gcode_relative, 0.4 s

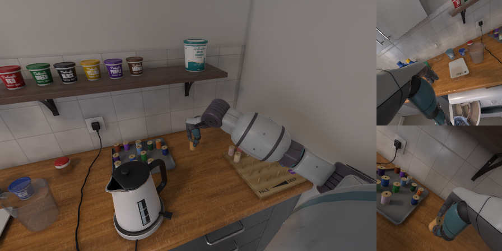R 636 -510 125, 11 -2 -99, 97 -23 11, 12, tips 22 34 153, 23 78 155, 9 55 80. L 447 455 326, 0 0 -100, -100 0 0, 119, tips 21 14 152, 30 -130 154, 6 -130 154. Base. Head -39 32. Camera 119 -57 631, 66 -54 -52, -64 -77 0

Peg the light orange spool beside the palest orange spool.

T1 G91 G1 X-65.8 Y-72.1 Z2.6 A-0.5 B-0.2 C-15.2 S0.0
